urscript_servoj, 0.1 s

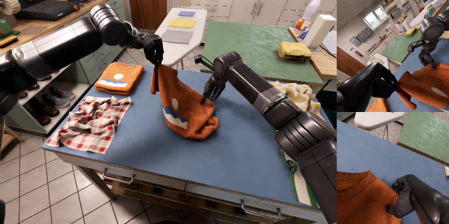R joints 73 11 -62 51 54 -77 55, 638 -63 896, -27 28 -92, 91 -23 -34, 38, tips 15 21 124, 21 74 125, 4 74 125, -13 73 122, -28 76 110. L joints 90 43 -76 93 69 -56 26, 604 137 1087, 21 -11 -97, -86 46 -24, 0, tips 15 -45 123, 21 -57 126, 4 -52 124, -12 -49 122, -28 -51 110. Torso joints 306. Base. Head 9 46. Camera 89 13 1396, 67 10 -74, 15 -99 0
servoj([1.2719, 0.1840, -1.0908, 0.8916, 0.9356, -1.3378, 0.9580]) # right
rq_move(154) # right
set_thumb([0.015, 0.021, 0.124]) # right
set_index([0.021, 0.074, 0.125]) # right
set_middle([0.004, 0.074, 0.125]) # right
set_ring([-0.013, 0.073, 0.122]) # right
set_little([-0.028, 0.076, 0.110]) # right
servoj([1.5750, 0.7472, -1.3245, 1.6242, 1.2010, -0.9764, 0.4529]) # left
rq_move(255) # left
set_thumb([0.015, -0.045, 0.123]) # left
set_index([0.021, -0.057, 0.126]) # left
set_middle([0.004, -0.052, 0.124]) # left
set_ring([-0.012, -0.049, 0.122]) # left
set_little([-0.028, -0.051, 0.110]) # left
set_torso([0.306])
set_base([0.000, 0.000, 0.0000])
set_head([0.1505, 0.7981])

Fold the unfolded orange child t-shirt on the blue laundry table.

servoj([1.2648, 0.1942, -1.0914, 0.9220, 0.9325, -1.3470, 0.9740]) # right
rq_move(171) # right
set_thumb([0.015, 0.025, 0.124]) # right
set_index([0.021, 0.070, 0.125]) # right
set_middle([0.004, 0.069, 0.125]) # right
set_ring([-0.013, 0.069, 0.122]) # right
set_little([-0.028, 0.073, 0.110]) # right
rq_move(254) # left
set_thumb([0.016, -0.053, 0.119]) # left
set_index([0.020, -0.048, 0.123]) # left
set_head([0.1480, 0.7980])
